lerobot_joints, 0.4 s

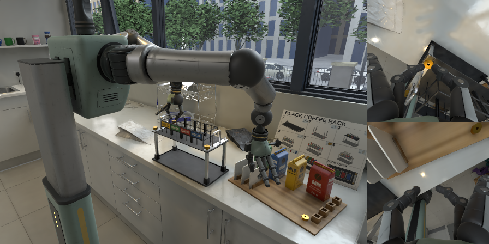R joints 98 74 -123 95 -65 0 -132, 443 -506 151, 0 -1 -100, -46 -89 1, 32, tips 0 -25 145, 23 101 131, 0 24 147, -23 103 129. L joints 105 10 -124 88 -65 17 -76, 538 77 225, -5 10 -99, 46 -88 -11, 13, tips 0 16 145, 23 -101 131, 0 -15 146, -23 -101 131. Torso joints 872. Base. Camera -325 -874 661, 66 67 -34, 71 -71 -2
{"right_j1.pos": 97.7, "right_j2.pos": 74.1, "right_j3.pos": -122.9, "right_j4.pos": 95.2, "right_j5.pos": -64.6, "right_j6.pos": -0.5, "right_j7.pos": -132.2, "right_grip.pos": 25, "right_thumb_x.pos": 0.0, "right_thumb_y.pos": -25.4, "right_thumb_z.pos": 145.2, "right_index_x.pos": 23.0, "right_index_y.pos": 100.9, "right_index_z.pos": 130.8, "right_middle_x.pos": 0.0, "right_middle_y.pos": 24.1, "right_middle_z.pos": 147.0, "right_ring_x.pos": -23.0, "right_ring_y.pos": 102.8, "right_ring_z.pos": 129.0, "left_j1.pos": 105.3, "left_j2.pos": 9.6, "left_j3.pos": -123.5, "left_j4.pos": 88.4, "left_j5.pos": -65.5, "left_j6.pos": 17.2, "left_j7.pos": -75.5, "left_grip.pos": 11, "left_thumb_x.pos": 0.0, "left_thumb_y.pos": 16.4, "left_thumb_z.pos": 144.5, "left_index_x.pos": 23.0, "left_index_y.pos": -100.9, "left_index_z.pos": 130.8, "left_middle_x.pos": 0.0, "left_middle_y.pos": -14.6, "left_middle_z.pos": 146.3, "left_ring_x.pos": -23.0, "left_ring_y.pos": -100.9, "left_ring_z.pos": 130.8, "t1.pos": 871.5, "forward.pos": 0.0, "left.pos": 0.0, "turn_left.pos": 0.0}

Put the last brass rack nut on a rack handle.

{"right_j1.pos": 89.4, "right_j2.pos": 70.7, "right_j3.pos": -122.4, "right_j4.pos": 75.6, "right_j5.pos": -57.6, "right_j6.pos": 7.3, "right_j7.pos": -128.6, "right_grip.pos": 25, "right_thumb_x.pos": 0.0, "right_thumb_y.pos": -24.8, "right_thumb_z.pos": 145.1, "right_index_x.pos": 23.0, "right_index_y.pos": 103.2, "right_index_z.pos": 128.5, "right_middle_x.pos": 0.0, "right_middle_y.pos": 23.9, "right_middle_z.pos": 147.1, "right_ring_x.pos": -23.0, "right_ring_y.pos": 102.9, "right_ring_z.pos": 129.4, "left_j1.pos": 105.3, "left_j2.pos": 9.6, "left_j3.pos": -123.6, "left_j4.pos": 88.4, "left_j5.pos": -65.5, "left_j6.pos": 17.2, "left_j7.pos": -75.5, "left_grip.pos": 11, "left_thumb_x.pos": 0.0, "left_thumb_y.pos": 16.8, "left_thumb_z.pos": 144.6, "left_index_x.pos": 23.0, "left_index_y.pos": -103.1, "left_index_z.pos": 129.4, "left_middle_x.pos": 0.0, "left_middle_y.pos": -15.3, "left_middle_z.pos": 146.2, "left_ring_x.pos": -23.0, "left_ring_y.pos": -103.1, "left_ring_z.pos": 129.4, "t1.pos": 871.5, "forward.pos": 0.0, "left.pos": -0.1, "turn_left.pos": 0.0}
